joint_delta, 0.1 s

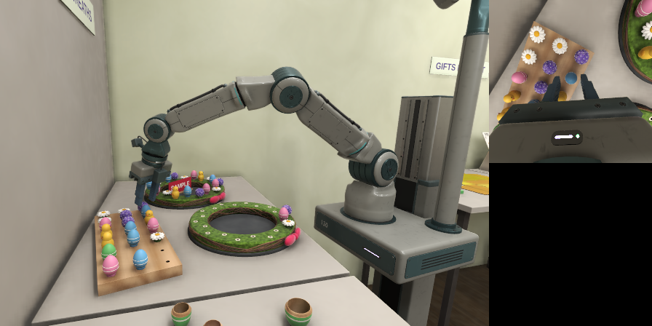R joints -3 51 -31 69 16 50 29, 722 -203 86, 19 -25 -95, -79 -61 0, 40. Torso joints 464. Base. Camera 753 641 358, -37 -91 -19, -93 37 3

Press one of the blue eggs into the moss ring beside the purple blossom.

R502512505509504479499500
